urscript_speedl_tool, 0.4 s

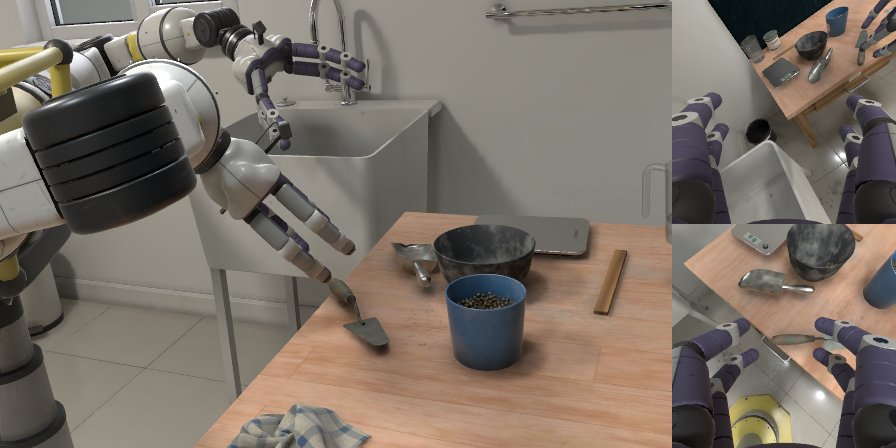R -76 478 1152, 61 77 19, 30 0 -95, 107, tips 30 -68 235, 29 64 234, -29 66 235, -29 -60 234. L -70 336 1612, 68 49 -54, -73 37 -57, 202, tips 29 117 235, 29 -117 235, -29 -117 235, -29 117 234. Camera 583, -4 36 93, 100 10 0

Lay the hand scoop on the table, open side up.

speedl(in_tool([-0.076, -0.006, 0.074, -0.01, 0.03, 0.03]), a=5) # right
rq_move(139) # right
set_thumb([0.000, 0.016, 0.000]) # right
set_index([0.000, -0.015, 0.000]) # right
set_middle([0.000, -0.015, 0.000]) # right
set_ring([0.000, 0.014, 0.000]) # right
speedl(in_tool([0.000, 0.000, 0.000, 0.00, 0.00, 0.00]), a=5) # left
rq_move(0) # left
set_thumb([0.000, 0.000, 0.000]) # left
set_index([0.000, 0.000, 0.000]) # left
set_middle([0.000, 0.000, 0.000]) # left
set_ring([0.000, 0.000, 0.000]) # left
